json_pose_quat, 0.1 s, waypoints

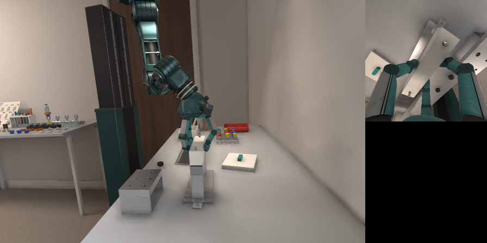R 346 -354 130, 0 0 -100, -100 -8 0, 48, tips 0 -27 155, 30 17 153, -30 17 154. Base. Camera 460 -938 317, -25 95 -18, 97 24 -7
{"arm": {"position": [0.346, -0.354, 0.130], "rotation": [0.001, 0.736, -0.677, -0.001], "gripper": 0.048, "thumb": [0.000, -0.027, 0.155], "index": [0.030, 0.017, 0.153], "middle": [-0.030, 0.017, 0.154]}, "base": [0.000, 0.000, 0.000]}

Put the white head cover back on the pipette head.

{"arm": {"position": [0.346, -0.354, 0.128], "rotation": [0.002, 0.737, -0.676, 0.000], "gripper": 0.033, "thumb": [0.000, -0.005, 0.145], "index": [0.020, 0.011, 0.150], "middle": [-0.020, 0.011, 0.151]}}
